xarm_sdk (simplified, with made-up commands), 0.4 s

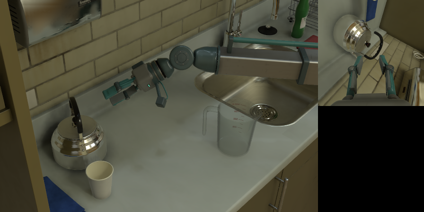R 803 754 192, 46 77 -45, -20 58 79, 45. Base. Camera -45 1420 954, 56 -57 -60, -71 -71 1
arm.set_servo_cartesian([802.5, 754.4, 192.2, 119.5, 24.8, 162.5])
arm.set_gripper_position(397)
base.move(0.0, 0.0, 0.0)

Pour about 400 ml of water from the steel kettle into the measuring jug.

arm.set_servo_cartesian([789.5, 798.6, 189.4, 104.4, 26.8, 155.1])
arm.set_gripper_position(370)
base.move(-0.1, 0.0, 0.0)
